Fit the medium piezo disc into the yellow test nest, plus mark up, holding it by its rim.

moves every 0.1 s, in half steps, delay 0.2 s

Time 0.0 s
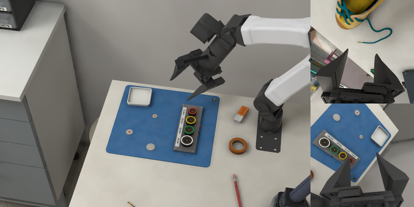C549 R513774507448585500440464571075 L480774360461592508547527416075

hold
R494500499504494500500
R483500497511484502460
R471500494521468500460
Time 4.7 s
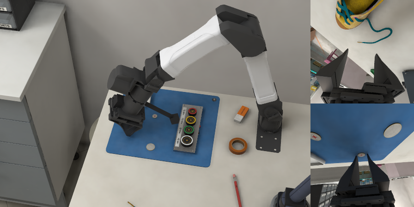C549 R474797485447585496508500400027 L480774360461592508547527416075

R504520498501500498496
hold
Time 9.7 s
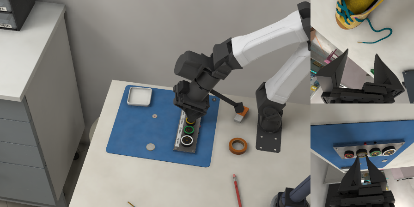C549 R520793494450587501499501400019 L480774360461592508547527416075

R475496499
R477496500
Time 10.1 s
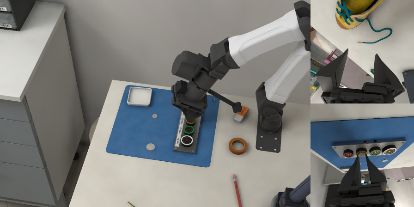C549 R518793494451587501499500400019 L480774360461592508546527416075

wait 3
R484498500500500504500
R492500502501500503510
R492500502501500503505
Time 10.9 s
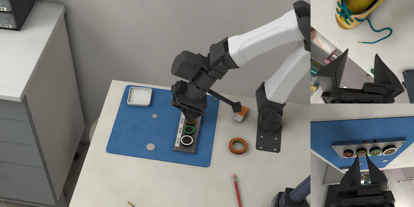C549 R519793494451587501499500400029 L480774360461592508547527416075

hold
hold
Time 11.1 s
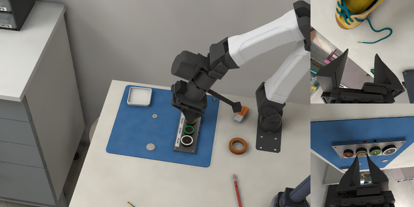C549 R519793494451587501499500400024 L480774360461592508547527416075

hold
R499488502500500504500
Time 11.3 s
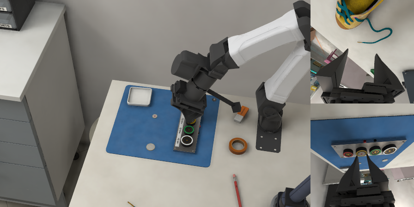C549 R518793494451587501499500400024 L480774360461592508547527416075

R499472502499500509540
R504456500502500517540
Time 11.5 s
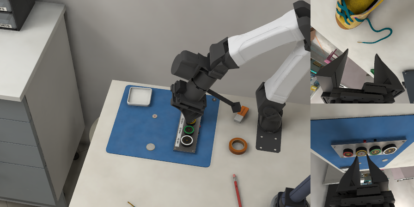C549 R518792494451587501499500400024 L480774360461592508547527416075

R506442501501500526540
R503432502500500535527
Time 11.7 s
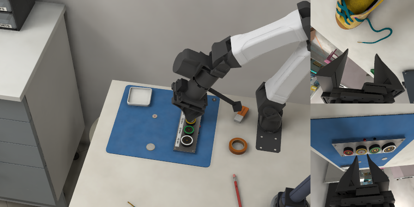C549 R518790494448586501499500400037 L480774360461592508547527416075

R504438500499500534500
R502442501500500532500
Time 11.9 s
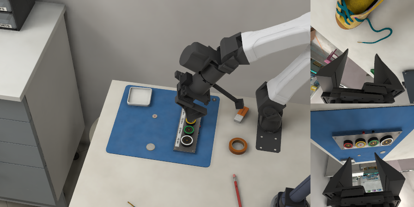C549 R518783494439579501499501400074 L480774360461592508547527416075

R495442501499500534500
R496458500500500528500
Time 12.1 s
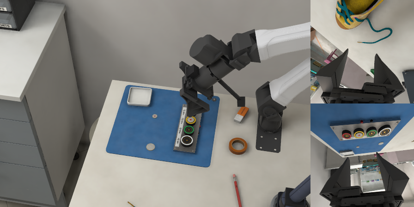C549 R518776494429571501499501400075 L480774360461592508547527416075

R498476499500500521500
R498490499
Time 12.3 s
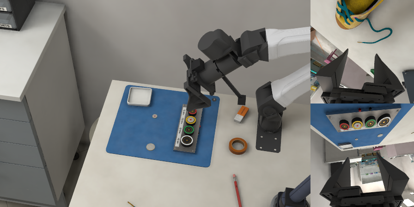C549 R517770494422562502498500400075 L480774360461592508547527416075

hold
hold
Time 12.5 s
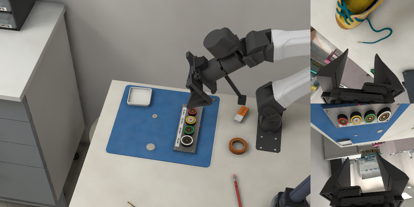C549 R517768494419558502498501400075 L480774360461592508547527416075

hold
hold
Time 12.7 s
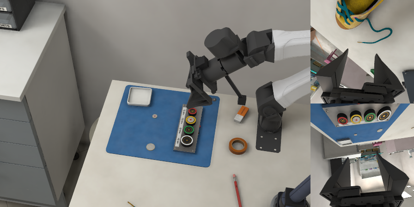C549 R517768494419558502498501400075 L480774360461592508547527416075

hold
hold
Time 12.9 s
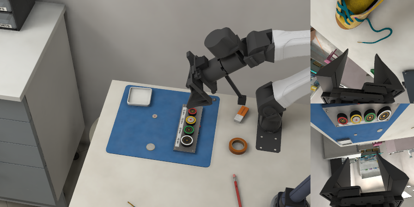C549 R517768494419558502498501400075 L480774360461592508547527416075

hold
hold
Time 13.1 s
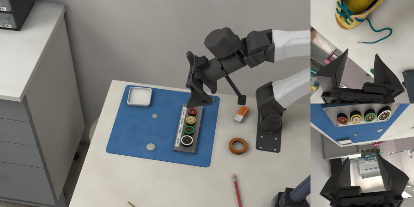C549 R517768494419558502498501400075 L480774360461592508547527416075

hold
hold
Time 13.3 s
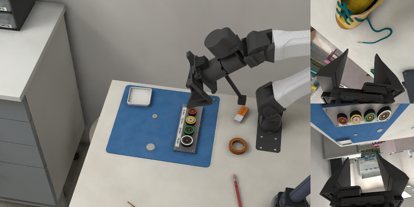C549 R517768494419558502498501400075 L480774360461592508547527416075

done
